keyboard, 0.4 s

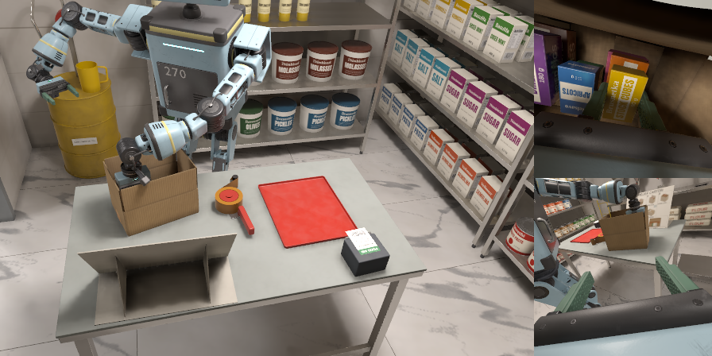R -801 892 1625, 75 17 -64, -65 -1 -76, 96. L -405 1031 1162, 0 100 -1, -85 0 -52, 44. Base. Camera 1124, 4 61 79, 100 -6 0

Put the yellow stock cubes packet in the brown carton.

L> f2 w1 z14
